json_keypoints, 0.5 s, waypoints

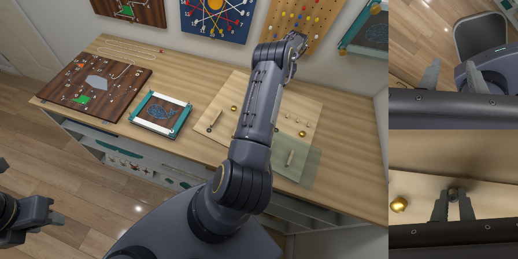R 340 -740 31, 0 1 -100, -81 -58 0, 15. L 254 198 222, 0 0 -100, -34 -94 0, 40. Base. Head -36 58. Camera 27 -42 690, 43 -31 -85, -59 -81 0
{"right": {"points": [339.5, -740.4, 150.6, 353.8, -729.6, 30.7, 325.4, -749.8, 30.5]}, "left": {"points": [253.9, 198.0, 341.5, 243.3, 169.9, 221.5, 263.8, 226.7, 221.6]}, "base": [0.0, 0.0, 0.000], "head": [-0.627, 1.015]}

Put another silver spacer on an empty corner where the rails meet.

{"right": {"points": [357.0, -715.3, 220.6, 369.2, -706.9, 100.7, 345.3, -723.9, 100.6]}, "left": {"points": [253.3, 199.2, 341.5, 242.8, 171.0, 221.5, 263.2, 227.8, 221.5]}, "base": [-0.2, -0.1, 0.001], "head": [-0.625, 1.015]}
